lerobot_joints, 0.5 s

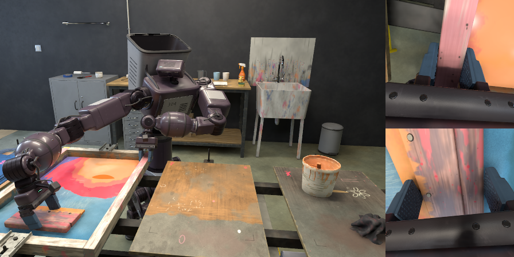R joints 35 80 5 45 -90 88 -79, 578 -784 882, 22 22 -95, 70 -72 0, 89. L joints 101 -6 -74 93 -133 90 71, 409 -318 883, 29 -29 -91, -71 -71 0, 32. Torso joints 137. Camera 1452 -890 1434, -73 60 -32, 63 77 1
{"right_j1.pos": 34.6, "right_j2.pos": 80.2, "right_j3.pos": 4.9, "right_j4.pos": 45.3, "right_j5.pos": -89.7, "right_j6.pos": 88.2, "right_j7.pos": -79.1, "right_grip.pos": 95, "left_j1.pos": 100.5, "left_j2.pos": -5.6, "left_j3.pos": -74.1, "left_j4.pos": 93.5, "left_j5.pos": -132.9, "left_j6.pos": 90.0, "left_j7.pos": 70.9, "left_grip.pos": 34, "t1.pos": 136.7}

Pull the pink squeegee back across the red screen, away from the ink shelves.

{"right_j1.pos": 6.1, "right_j2.pos": 72.1, "right_j3.pos": 33.9, "right_j4.pos": 77.7, "right_j5.pos": -98.7, "right_j6.pos": 81.7, "right_j7.pos": -66.3, "right_grip.pos": 82, "left_j1.pos": 100.6, "left_j2.pos": -5.7, "left_j3.pos": -74.0, "left_j4.pos": 93.4, "left_j5.pos": -133.0, "left_j6.pos": 90.4, "left_j7.pos": 71.6, "left_grip.pos": 22, "t1.pos": 136.4}
